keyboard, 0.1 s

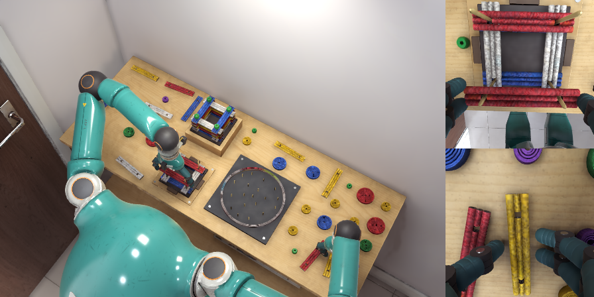R 317 1595 475, 1 100 1, 91 0 -41, 32, tips 0 -25 146, 12 24 147, -12 24 146. L -191 1524 736, -1 100 0, 83 1 -55, 114, tips 0 69 145, 12 -63 146, -12 -63 147. Base. Camera 1612, -2 88 48, 100 2 0

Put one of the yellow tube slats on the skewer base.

L> f13 x15
